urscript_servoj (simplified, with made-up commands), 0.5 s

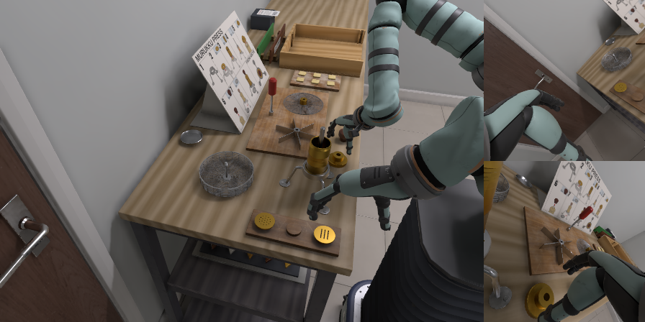R joints 113 55 -121 137 -151 101 -54, 388 -213 82, 1 0 -100, 68 -74 1, 74, tips 13 -4 105, 18 83 105, 4 83 105. L joints 102 103 -61 139 120 -94 92, 381 260 320, 0 0 -100, -100 0 0, 81, tips 13 10 103, 18 -89 104, 3 -90 105. Torso joints 233. Base. Camera 440 589 709, 22 -70 -68, -96 -28 -2
right: servoj([1.9664, 0.9661, -2.1092, 2.3993, -2.6385, 1.7630, -0.9442])
right: rq_move(20)
right: set_thumb([0.013, -0.004, 0.105])
right: set_index([0.018, 0.083, 0.105])
right: set_middle([0.004, 0.083, 0.105])
left: servoj([1.7775, 1.8051, -1.0603, 2.4312, 2.1013, -1.6428, 1.6130])
left: rq_move(0)
left: set_thumb([0.013, 0.010, 0.103])
left: set_index([0.018, -0.089, 0.104])
left: set_middle([0.003, -0.090, 0.105])
set_torso([0.233])
set_base([0.000, 0.000, 0.0000])

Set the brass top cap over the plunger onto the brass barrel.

right: servoj([1.9479, 0.9798, -2.1166, 2.3934, -2.6338, 1.7622, -0.9294])
right: rq_move(17)
right: set_index([0.018, 0.083, 0.106])
set_base([0.000, 0.000, -0.0001])
